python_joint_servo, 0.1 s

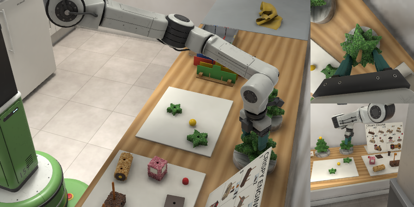R joints -40 70 90 56 -64 -76 106, 941 102 112, 10 14 -98, 81 -58 0, 62. Torso joints 603. Base. Camera 972 -904 971, -29 75 -60, 93 36 0
arm.servo_j([-0.690, 1.227, 1.578, 0.970, -1.114, -1.324, 1.847])
arm.gripper.move(0.062)
torso.move(0.603)
base.move(0.000, 0.000, 0.000)

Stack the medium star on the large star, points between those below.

arm.servo_j([-0.690, 1.227, 1.578, 0.970, -1.113, -1.322, 1.848])
arm.gripper.move(0.074)
